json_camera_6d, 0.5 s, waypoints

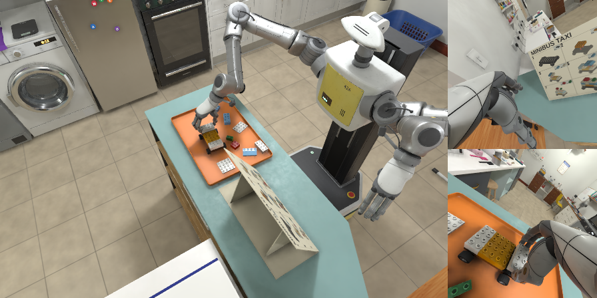R -79 -107 1364, 5 61 79, -91 35 -21, 57, tips 13 15 134, 25 88 135, 6 88 135, -11 46 60. L 446 146 868, 4 60 80, 60 -65 46, 104, tips 9 10 133, 25 -112 135, 6 -113 135, -11 -113 131. Base. Camera 1089, -5 -61 -79
{"right": {"position": [-0.079, -0.107, 1.364], "rotation": [0.409, 0.714, -0.569, -0.911, 0.352, -0.214], "gripper": 0.057, "thumb": [0.013, 0.015, 0.134], "index": [0.025, 0.088, 0.135], "middle": [0.006, 0.088, 0.135], "ring": [-0.011, 0.046, 0.060]}, "left": {"position": [0.446, 0.146, 0.868], "rotation": [-0.796, -0.461, 0.393, 0.604, -0.649, 0.462], "gripper": 0.104, "thumb": [0.009, 0.010, 0.133], "index": [0.025, -0.112, 0.135], "middle": [0.006, -0.113, 0.135], "ring": [-0.011, -0.113, 0.131]}, "base": [0.000, 0.000, 0.000]}

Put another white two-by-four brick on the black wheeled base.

{"right": {"position": [-0.076, -0.097, 1.374], "rotation": [0.412, 0.713, -0.567, -0.909, 0.363, -0.204], "gripper": 0.043, "thumb": [0.016, 0.058, 0.121], "index": [0.023, 0.065, 0.131], "middle": [0.006, 0.065, 0.129], "ring": [-0.011, 0.045, 0.061]}, "left": {"position": [0.445, 0.146, 0.868], "rotation": [-0.796, -0.461, 0.392, 0.604, -0.649, 0.462], "gripper": 0.104, "thumb": [0.009, 0.010, 0.133], "index": [0.025, -0.112, 0.135], "middle": [0.006, -0.113, 0.135], "ring": [-0.011, -0.113, 0.131]}, "base": [0.000, 0.000, 0.000]}
